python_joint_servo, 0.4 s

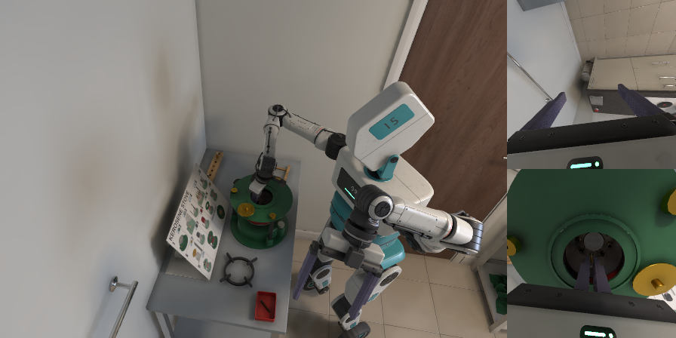R joints 91 70 -95 127 78 -91 116, 380 -325 161, 10 -16 -98, 85 53 0, 8. L joints 156 26 -132 60 -66 93 -108, 551 342 618, 48 28 -83, -76 60 -24, 128. Torso joints 390. Base. Camera 878 569 1398, -33 -62 -71, -90 44 4
right.servo_j([1.585, 1.214, -1.659, 2.219, 1.358, -1.593, 2.022])
right.gripper.move(0.008)
left.servo_j([2.718, 0.452, -2.297, 1.047, -1.160, 1.631, -1.879])
left.gripper.move(0.128)
torso.move(0.390)
base.move(0.000, 0.000, 0.000)

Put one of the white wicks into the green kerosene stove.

right.servo_j([1.563, 1.207, -1.668, 2.214, 1.335, -1.575, 2.030])
right.gripper.move(0.000)
